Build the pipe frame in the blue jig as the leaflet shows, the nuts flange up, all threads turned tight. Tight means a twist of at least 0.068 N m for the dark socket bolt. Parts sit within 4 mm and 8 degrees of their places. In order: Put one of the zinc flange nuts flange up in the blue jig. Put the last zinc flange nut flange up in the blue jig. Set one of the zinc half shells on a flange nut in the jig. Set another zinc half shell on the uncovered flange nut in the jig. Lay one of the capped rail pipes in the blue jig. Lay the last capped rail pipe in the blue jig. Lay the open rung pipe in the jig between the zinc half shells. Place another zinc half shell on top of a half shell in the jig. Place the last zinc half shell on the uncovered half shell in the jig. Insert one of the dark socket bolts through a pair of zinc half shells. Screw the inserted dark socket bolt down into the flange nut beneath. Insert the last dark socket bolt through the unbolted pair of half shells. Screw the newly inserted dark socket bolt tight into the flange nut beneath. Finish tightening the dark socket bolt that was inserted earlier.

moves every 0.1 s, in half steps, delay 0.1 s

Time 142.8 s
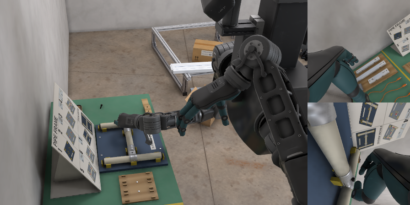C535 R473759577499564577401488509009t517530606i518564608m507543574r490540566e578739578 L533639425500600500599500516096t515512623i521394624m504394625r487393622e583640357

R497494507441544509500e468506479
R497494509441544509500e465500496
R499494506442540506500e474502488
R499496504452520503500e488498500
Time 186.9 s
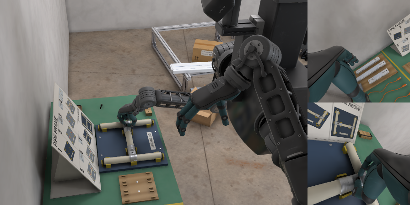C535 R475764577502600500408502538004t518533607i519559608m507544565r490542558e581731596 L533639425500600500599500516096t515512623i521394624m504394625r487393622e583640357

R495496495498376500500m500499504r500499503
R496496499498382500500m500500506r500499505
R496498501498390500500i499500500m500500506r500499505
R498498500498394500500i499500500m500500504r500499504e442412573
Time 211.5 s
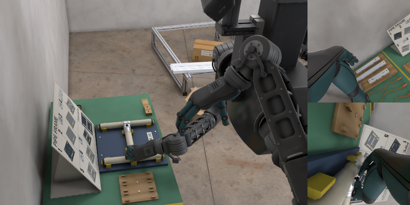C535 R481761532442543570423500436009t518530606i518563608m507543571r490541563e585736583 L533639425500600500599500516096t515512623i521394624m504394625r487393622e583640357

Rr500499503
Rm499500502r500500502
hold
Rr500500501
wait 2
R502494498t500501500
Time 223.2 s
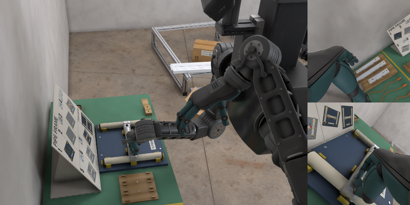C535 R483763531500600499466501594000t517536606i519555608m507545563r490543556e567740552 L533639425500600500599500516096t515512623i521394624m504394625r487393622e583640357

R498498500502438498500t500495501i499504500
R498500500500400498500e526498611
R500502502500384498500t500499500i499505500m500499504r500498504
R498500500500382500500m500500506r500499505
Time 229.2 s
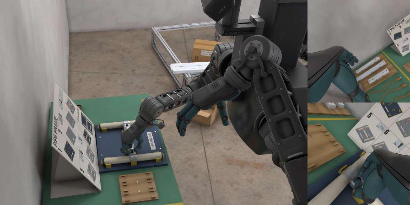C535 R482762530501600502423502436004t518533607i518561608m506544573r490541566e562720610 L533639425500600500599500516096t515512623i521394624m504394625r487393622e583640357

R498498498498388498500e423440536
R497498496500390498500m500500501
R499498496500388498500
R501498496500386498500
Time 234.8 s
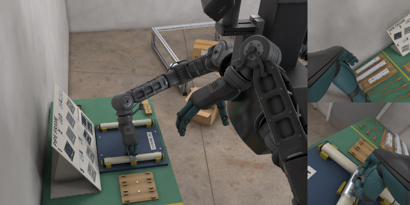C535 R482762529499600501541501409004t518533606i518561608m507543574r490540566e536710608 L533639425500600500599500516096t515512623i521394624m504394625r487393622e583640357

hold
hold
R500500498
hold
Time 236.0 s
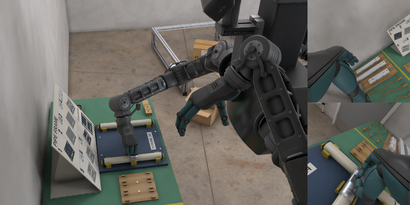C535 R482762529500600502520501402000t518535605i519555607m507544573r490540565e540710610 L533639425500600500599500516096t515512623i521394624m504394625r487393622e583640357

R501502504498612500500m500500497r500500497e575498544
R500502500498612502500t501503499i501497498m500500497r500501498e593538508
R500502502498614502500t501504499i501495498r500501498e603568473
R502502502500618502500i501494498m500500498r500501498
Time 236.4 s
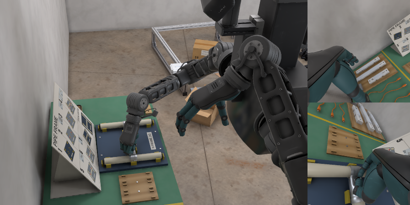C535 R481763530501600501438501422000t517536605i519556607m507544569r490541561e557716613 L533639425500600500599500516096t515512623i521394624m504394625r487393622e583640357

R502502502500618502500t501505498m500500498e585578428
R503502504500618502500t501506498i501493497r500500498
R503502504500618500500t501507497i502492496m500501498
R502502502500618500500t501508497m500501498
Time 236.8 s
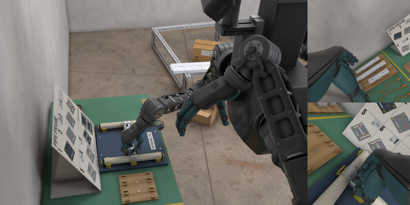C535 R482763531501600500402501482000t518536606i519555608m507544567r490542559e572731596 L533639425500600500599500516096t515512623i521394624m504394625r487393622e583640357

R504502501500618502500t501509496i502491495r500501499
R506504501502618502500e501540370
R504504499502618500500t501510495i500490494m500500498r500501498e472524387
R502504500502618500500
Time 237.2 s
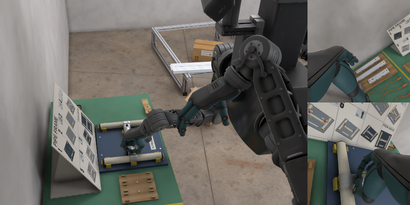C535 R483763531501600498425501567000t518536606i522555608m507545565r490543557e573740570 L533639425500600500599500516096t515512623i521394624m504394625r487393622e583640357

R504504497502616500500e462506377
R504502497502586500500
R502502498502542500500
hold
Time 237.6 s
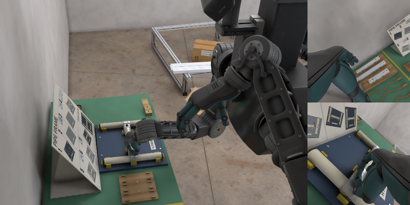C535 R483763531500600499465501594000t518536606i522555608m507545564r490543557e568741553 L533639425500600500599500516096t515512623i521394624m504394625r487393622e583640357

hold
Rt502511495i499489493m500500499r499500499
Rt501507497i498492495r500500499
R500500500t500502499i500498499m500501500r501500500
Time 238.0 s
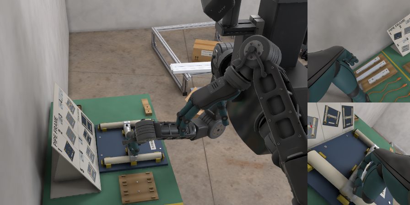C535 R483763531500600499465501594000t518536606i519555608m507545563r490543556e567741553 L533639425500600500599500516096t515512623i521394624m504394625r487393622e583640357

R500498500500486498500t500498500i503501500m500500501r501500501
R498498500500446498500t500496500i503503500r500500501
R498500502500408498500t500495501i501504500e525498605
R499500504500388500500t500499500i500505500m500499504r500499503
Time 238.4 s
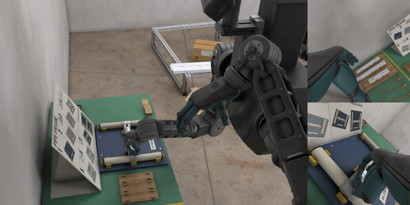C535 R483763531501600499437501578004t518532606i522557608m507545564r490543557e570741563 L533639425500600500599500516096t515512623i521394624m504394625r487393622e583640357

R498500502500382500500i499504500m500500506r500498506
R497498496500382500500i498502500m500500506r500498506
R497498496500382500500i498501500m499500506r500499505e490450640
R498498498500384498500i498500500r500500503
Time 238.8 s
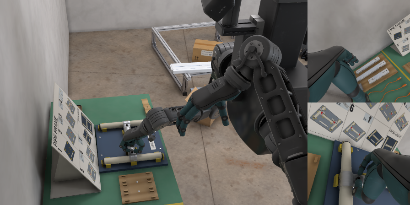C535 R482763531501600501400501498004t518533606i520561608m506544572r490540564e572734590 L533639425500600500599500516096t515512623i521394624m504394625r487393622e583640357

R498500500500384498500i498500500r500500502
R498500498498382498500m500500501
R497500496498384498500
R496498499498386498500
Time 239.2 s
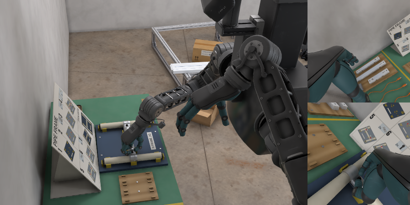C535 R482763530501600502426502433004t518533606i518561608m506544574r490540565e561719612 L533639425500600500599500516096t515512623i521394624m504394625r487393622e583640357

R496496499498388498500e426446527
R498498498498390498500
R501498496498390498500
R501498496500386498500
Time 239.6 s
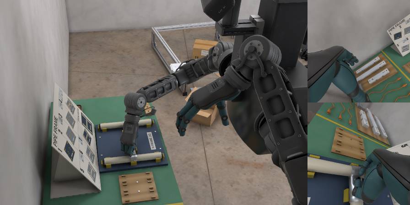C535 R482762529500600502494502400004t518533606i518561608m506544574r490540565e546711613 L533639425500600500599500516096t515512623i521394624m504394625r487393622e583640357

R501498496500392498500
R499498496500428500500
R500500500500470500500
hold
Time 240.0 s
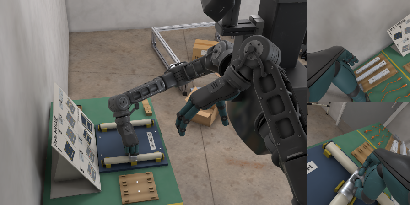C535 R482762529499600501544501410004t518533606i518561608m506544574r490540565e536711606 L533639425500600500599500516096t515512623i521394624m504394625r487393622e583640357

hold
R500500498500500500500
Rt500504501i501495500
R500504500
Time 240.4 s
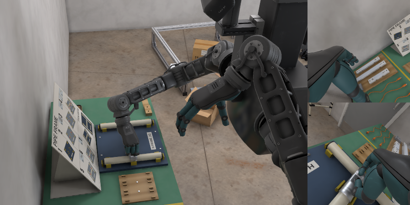C535 R482762529500600501545501410001t518535606i519559608m506544574r490540565e536712606 L533639425500600500599500516096t515512623i521394624m504394625r487393622e583640357

Ri500495500
R500504500t499498500i500495500
R500502500500524500500i500497500
R498504502500568500500t500501498i501497498
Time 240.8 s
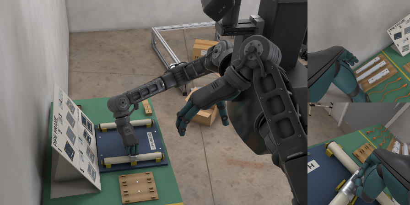C535 R482762529500600501534501406000t517534607i519554608m506544574r490540565e537712607 L533639425500600500599500516096t515512623i521394624m504394625r487393622e583640357

R499504504500602500500t501504498m500500498r500500498
R501504506500612500500t501505498i501496498m500500497e577498545
R500504502498610500500m500500497r500500497e585524519
R500504502498610502500i501494497m500500497e589542496
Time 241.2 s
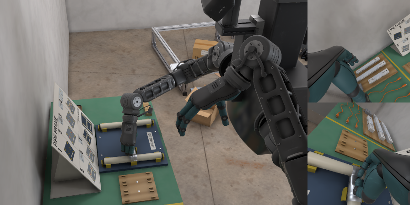C535 R481762529501600501460501408000t518535606i519555608m506544571r490541563e551712614 L533639425500600500599500516096t515512623i521394624m504394625r487393622e583640357

R503504504500612502500t501505498m500500497r499501498
R503504504500616500500i501493496r499501498e580568447
R502504502500618500500t501506498i501492496m500500498r500501498
R504502501500618502500
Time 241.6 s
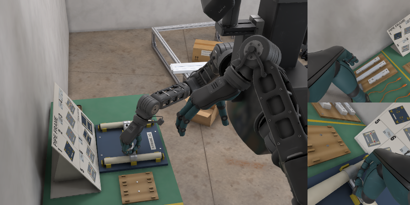C535 R482763531501600500407501464000t518535606i519555608m506544568r490542560e566725605 L533639425500600500599500516096t515512623i521394624m504394625r487393622e583640357

R504502501502618502500t500507497i501491495m500500498r500500498
R504502501502618502500t500508496
R504504501500618500500t500509496i501490494m500500498r500501498
R506502501500618500500e489532372
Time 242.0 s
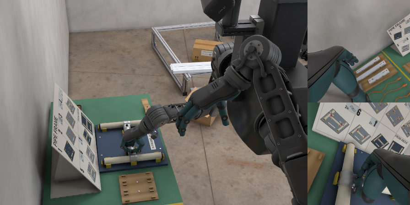C535 R482763531501600499406501534000t518536606i519555608m506544566r490542559e574738579 L533639425500600500599500516096t515512623i521394624m504394625r487393622e583640357

R506502501502618500500t500510495i502489493m500501498r500501498
R504502499502618500500e465510374
R504502497502602500500
R502502498502560500500
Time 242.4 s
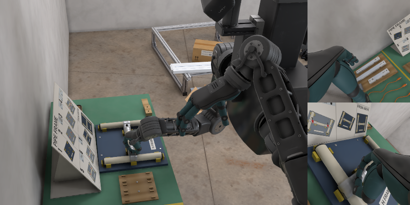C535 R483763531500600498457501590000t517536606i523554608m506545564r490543557e569741555 L533639425500600500599500516096t515512623i521394624m504394625r487393622e583640357

hold
hold
Rt503510495i498489492m500500499r500500499
Rt503509496
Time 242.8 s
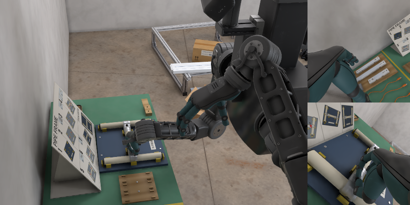C535 R483763531500600499466501594000t516536606i522555609m506545564r490543556e568741552 L533639425500600500599500516096t515512623i521394624m504394625r487393622e583640357

Rt501504498i499496497
R502498500500496500500t499499500i503500500m500500501r500500501
R500498500500464500500t498497500i503503500
R498498500500420498500t498495501i502505500
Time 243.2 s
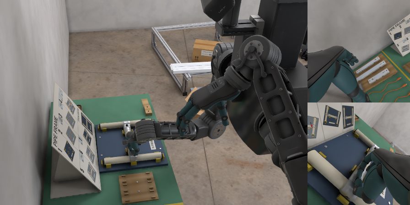C535 R483763531500600499458501591000t517535606i522555608m506545564r490543557e568741554 L533639425500600500599500516096t515512623i521394624m504394625r487393622e583640357

R499500504502392498500t499498500i501506500m500500502r500499501e526494625
R498500502500384500500t501500500i498504500m500499505r500498505
R496500499500382500500i497502500m500500506r500499505
R497498496500382498500i496501500m500500506r500499506e497456641
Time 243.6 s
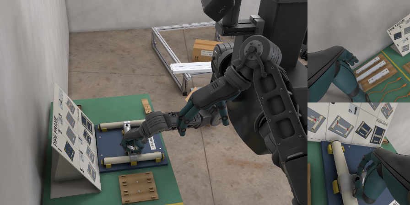C535 R482763531501600500403501526005t517533606i521561608m506544570r490541561e573738580 L533639425500600500599500516096t515512623i521394624m504394625r487393622e583640357

R498498498500382498500m500499505r500499505
R498498498498384498500
R498498498498384500500i499500500
R497500496498384500500m500500501
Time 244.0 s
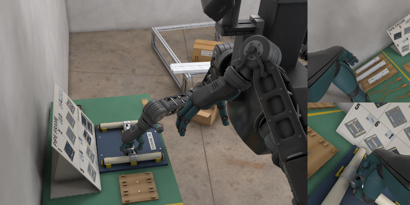C535 R482763530501600502415501448004t517533606i518561608m506543573r490540566e566725605 L533639425500600500599500516096t515512623i521394624m504394625r487393622e583640357

R496498499498386498500
R496498501498388498500e422436540
R498498498498388498500
R499498496498388498500
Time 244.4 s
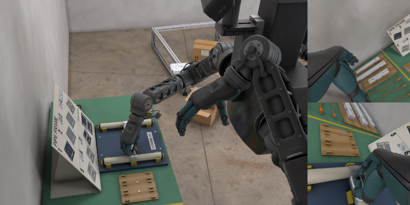C535 R482762530500600502477501403004t517533606i518561608m506543574r490540566e551712615 L533639425500600500599500516096t515512623i521394624m504394625r487393622e583640357

R499498496500388498500
R501498496500386498500
R503498495500412498500
R502498498500454500500
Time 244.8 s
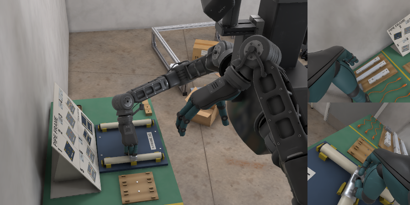C535 R482762529500600501539501408004t517533606i518561608m506543574r490540566e537711607 L533639425500600500599500516096t515512623i521394624m504394625r487393622e583640357

hold
hold
R498500500
R498500498t500505500i500495500
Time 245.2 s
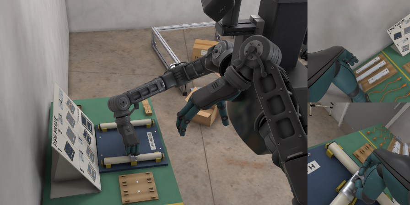C535 R482762529499600501545501410004t517533606i518561608m506543574r490540566e536712606 L533639425500600500599500516096t515512623i521394624m504394625r487393622e583640357

R498504500
R500506500i500495500
R500506500t500498500i501494499
R500504500500510500500t500496500
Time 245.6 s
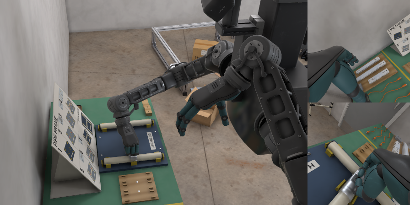C535 R482762529499600501544501410000t517535606i519555608m506543574r490540566e536712606 L533639425500600500599500516096t515512623i521394624m504394625r487393622e583640357

R500504500500550500500t500499499i500498499
R499504504500590500500t500504498i500498498m500500498r500500499e565500543
R499504506500610500500t501506498i500498499m500500497r500500497
R499504504500612500500e577506535
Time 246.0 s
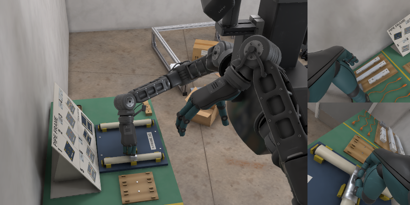C535 R481762529501600501486501401000t517535606i519555608m506543572r490540564e545712612 L533639425500600500599500516096t515512623i521394624m504394625r487393622e583640357

R501504504498612502500i501495498m500500497r500500497e587532509
R503506504498612502500t501505498m500500497r500501498
R502504502500614502500t500506497i501494497m500500497r500501498e587566454
R502504502500616500500r500501498
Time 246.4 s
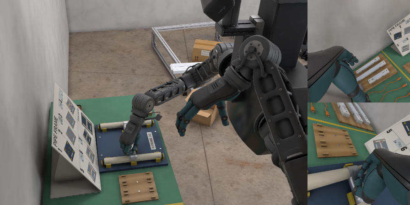C535 R481763530501600501428501431000t518536606i519555608m506543569r490541561e561720611 L533639425500600500599500516096t515512623i521394624m504394625r487393622e583640357

R504504501500620502500t501507497i502493496m500501498r500501498
R505504503500620502500
R504502501500620502500t501508496i501491495m500501498r500501498
R504502499500618500500e520556360
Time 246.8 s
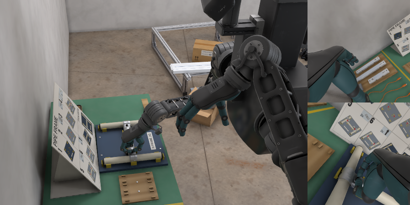C535 R482763531501600499400501506000t518536606i519555608m506545566r490542559e574735588 L533639425500600500599500516096t515512623i521394624m504394625r487393622e583640357

R504502499500618500500t501510496i502490495m500500498r500500498e492538374
R504502501502618502500e468524390
R504504499502618502500t501511495i502489494m500500498r500500499
R504504497502614500500e464506380
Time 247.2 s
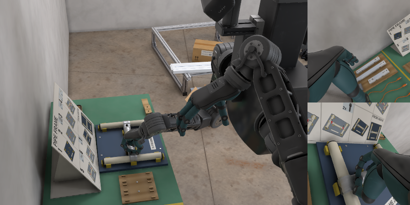C535 R483763531500600498443501582000t517536606i521554608m506545564r490542557e570741564 L533639425500600500599500516096t515512623i521394624m504394625r487393622e583640357

R504504497500578500500
R504504501502536500500
Rm500500499r500501499
hold
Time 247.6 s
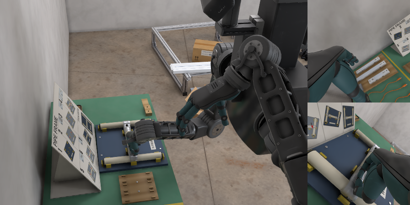C535 R483763531500600499466501594000t517536607i519554608m507545563r490543557e567741553 L533639425500600500599500516096t515512623i521394624m504394625r487393622e583640357

hold
R502502502t502510494i502491494
R502500502500492498500t501505498i501496498
R500500502500452498500t500499500i499500500
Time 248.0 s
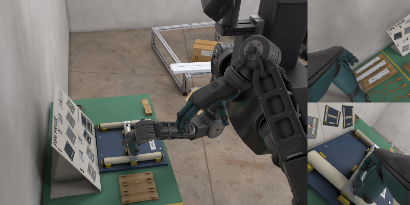C535 R483763531501600499461501592000t517536607i520554608m507545563r490543556e567741554 L533639425500600500599500516096t515512623i521394624m504394625r487393622e583640357

R498500502500408500500t499497500i499503500
R498500502500380500500t500495501i499505500e529488639
R498500500500374500500t500496500
R496498499500374500500t500499500i499504500m500499505r500498504
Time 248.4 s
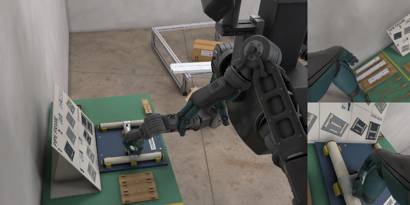C535 R482763531501600500407501535006t517531607i518559608m507545563r490543556e571739577 L533639425500600500599500516096t515512623i521394624m504394625r487393622e583640357

R495498497498374500500t500501500m500498507r500497506e488440648
R497498496498374498500t500502500m500499508r500497507
R498498498498376498500m500500506r500499505
R496498499498380500500m500501504r500500504
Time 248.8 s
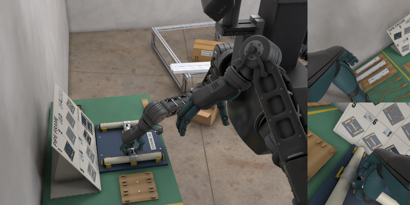C535 R482763530501600502413502451004t517533607i518561608m507543572r490540564e566725605 L533639425500600500599500516096t515512623i521394624m504394625r487393622e583640357

R496498499498384500500m500500502
R496498499498388498500m500500502e425432546
R498498498498390498500
R499498496498414498500
